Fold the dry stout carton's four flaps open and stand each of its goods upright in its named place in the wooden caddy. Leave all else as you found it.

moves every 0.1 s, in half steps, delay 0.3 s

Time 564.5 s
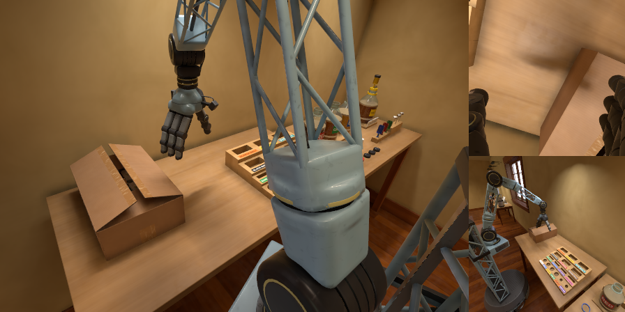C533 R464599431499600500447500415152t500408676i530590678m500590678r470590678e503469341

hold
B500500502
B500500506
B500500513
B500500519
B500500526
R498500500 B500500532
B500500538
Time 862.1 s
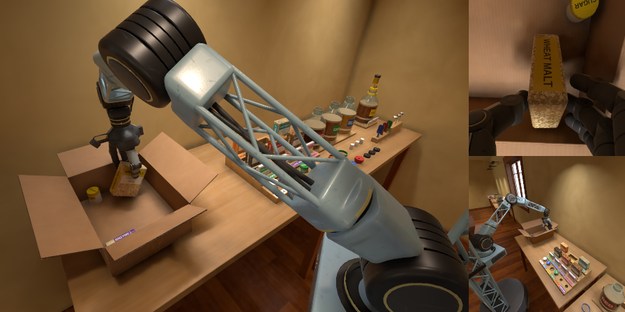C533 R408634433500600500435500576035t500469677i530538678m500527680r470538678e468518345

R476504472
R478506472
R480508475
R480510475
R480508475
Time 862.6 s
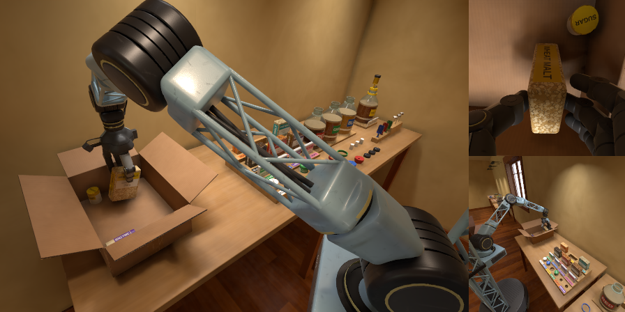C533 R403634427500600500435500576035t500469677i530538678m500527680r470538678e467519342

R488492484
R497476495
R500476502
hold
R500496500
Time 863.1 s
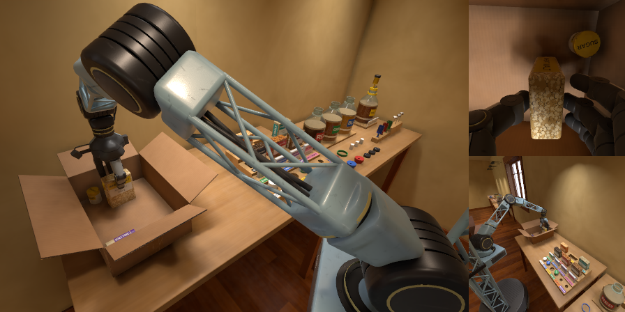C533 R399635421500600500435500576035t500469677i530538678m500527680r470538678e466519339

Re495504493
hold
hold
R500476500
R500448500
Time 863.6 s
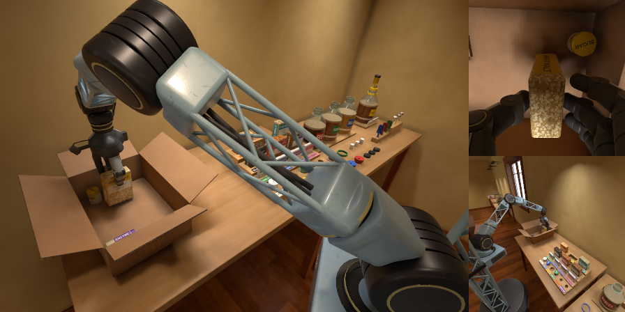C533 R399633421500600500435500576035t500469677i530538678m500527680r470538678e466519339

R500414500
R502390500
R511372508
R524366516
R546376531e538454504
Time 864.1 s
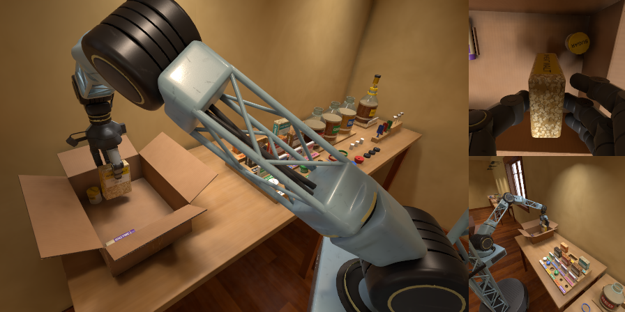C533 R399623421500600500435500576035t500469677i530538678m500527680r470538678e469515337

R566392544
R588418558500502500500
R605444571
R612470576498502498500
R614488576498502498500
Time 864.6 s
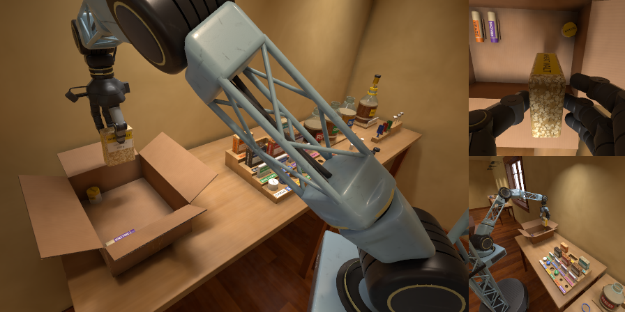C533 R410588429499600500434499576035t500469677i530538678m500527680r470538678e482499339

R616496576500502500500e533484533
R618498577
R618500577500502498500
R616500578
R618498579500502500500
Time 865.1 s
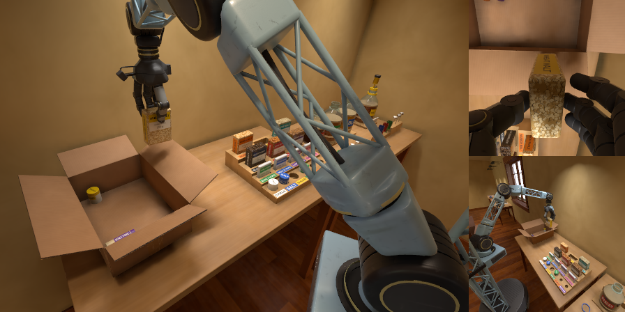C533 R437583447499600500436500577035t500469677i530538678m500527680r470538678e491493346

R616498576502502500500e531500547
R616500576502502500500e529506549
R614500576e530510553
R618498577500502500500
R618498577500504498500
